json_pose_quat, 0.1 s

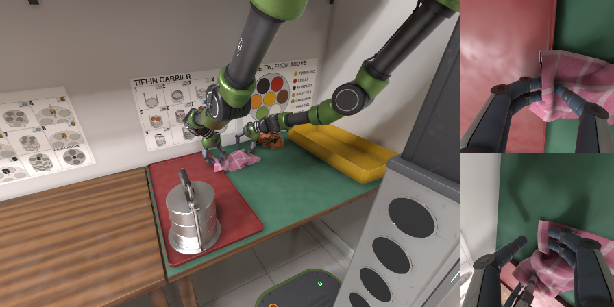R 660 35 30, 33 33 -88, -76 -47 -46, 32, tips 0 -25 145, 12 24 146, -12 24 147. L 612 214 22, 0 3 -100, -7 -100 -3, 15, tips 0 35 145, 12 3 138, -12 4 137. Base. Camera -228 466 570, 80 -33 -50, -40 -92 -4
{"right": {"position": [0.660, 0.035, 0.030], "rotation": [0.232, -0.853, 0.462, -0.069], "gripper": 0.032, "thumb": [0.000, -0.025, 0.145], "index": [0.012, 0.024, 0.146], "middle": [-0.012, 0.024, 0.147]}, "left": {"position": [0.612, 0.214, 0.022], "rotation": [0.017, -0.999, 0.036, -0.001], "gripper": 0.015, "thumb": [0.000, 0.035, 0.145], "index": [0.012, 0.003, 0.138], "middle": [-0.012, 0.004, 0.137]}, "base": [0.000, 0.000, 0.000]}

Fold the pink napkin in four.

{"right": {"position": [0.659, 0.036, 0.030], "gripper": 0.033, "thumb": [0.000, -0.026, 0.145], "index": [0.012, 0.025, 0.147]}, "left": {"position": [0.613, 0.212, 0.026], "rotation": [-0.022, -0.999, 0.036, 0.002], "index": [0.012, 0.004, 0.138], "middle": [-0.012, 0.003, 0.138]}}
